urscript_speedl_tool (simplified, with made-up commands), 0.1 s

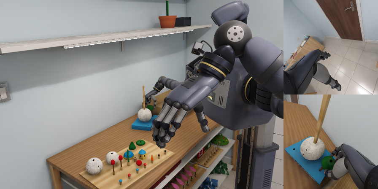R 28 629 1642, -2 98 -21, -100 0 6, 31, tips 15 14 124, 15 77 125, 6 44 66, -10 42 58, -21 41 53. L 78 241 463, 0 100 0, 95 0 32, 96, tips 15 12 123, 21 -106 124, 4 -106 125, -13 -107 122, -28 -104 102. Camera 1489, -1 30 95, 100 5 0

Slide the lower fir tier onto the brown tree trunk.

right: speedl(in_tool([0.015, -0.039, 0.036, 0.01, -0.05, 0.01]), a=5)
right: rq_move(211)
right: set_thumb([0.010, -0.010, 0.008])
right: set_index([0.000, 0.000, 0.000])
right: set_middle([0.000, 0.000, 0.000])
right: set_ring([0.000, 0.000, 0.000])
right: set_little([0.000, 0.000, 0.000])
left: speedl(in_tool([0.000, 0.000, 0.000, 0.00, 0.00, 0.00]), a=5)
left: rq_move(0)
left: set_thumb([0.000, 0.000, 0.000])
left: set_index([0.000, 0.000, 0.000])
left: set_middle([0.000, 0.000, 0.000])
left: set_ring([0.000, 0.000, 0.000])
left: set_little([0.000, 0.000, 0.000])
